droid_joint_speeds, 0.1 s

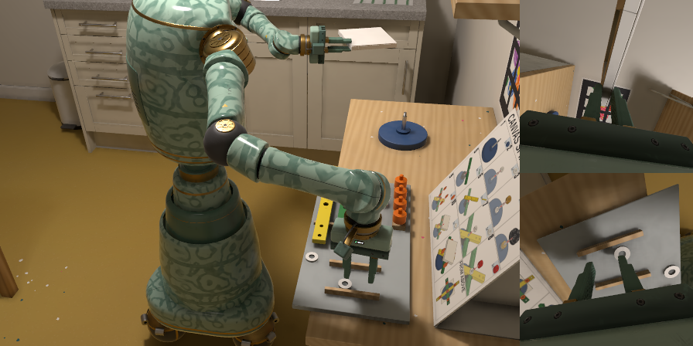R joints 120 114 -112 71 -128 101 -125, 179 -747 54, 1 0 -100, -79 61 -1, 38. L joints 68 42 -90 125 -9 -75 -155, 539 73 175, 94 -35 -3, 3 0 100, 15. Torso joints 311. Base. Camera -225 -1453 870, 23 79 -57, 95 -31 -5

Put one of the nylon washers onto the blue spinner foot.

[0.00, 0.28, 0.09, 0.34, -0.18, 0.20, -0.19, 0.66, -0.01, 0.00, -0.01, -0.01, -0.02, 0.00, 0.01, 0.93, 0.005, 0.000, 0.000, 0.00]
